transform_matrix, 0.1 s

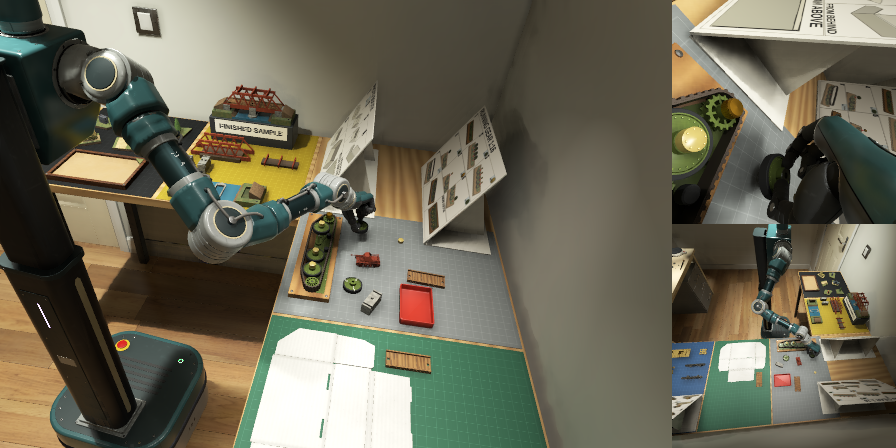R 319 -642 44, 2 -43 -90, 100 -7 5, 5, tips 18 31 106, 19 59 108, 7 45 67, -10 41 59, -22 40 53. Base. Camera -644 -726 826, 76 12 -63, 23 -97 9
matrix: 0.081 0.997 0.018 0.319 0.902 -0.065 -0.427 -0.642 -0.425 0.051 -0.904 0.044; gripper: 0.005; thumb: 0.018 0.031 0.106; index: 0.019 0.059 0.108; middle: 0.007 0.045 0.067; ring: -0.010 0.041 0.059; little: -0.022 0.040 0.053
base: 0.000 0.000 0.000

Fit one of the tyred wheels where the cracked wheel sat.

matrix: 0.221 0.974 -0.049 0.305 0.878 -0.220 -0.424 -0.625 -0.424 0.051 -0.904 0.073; gripper: 0.003; thumb: 0.017 0.032 0.106; index: 0.018 0.055 0.106; little: -0.021 0.040 0.054
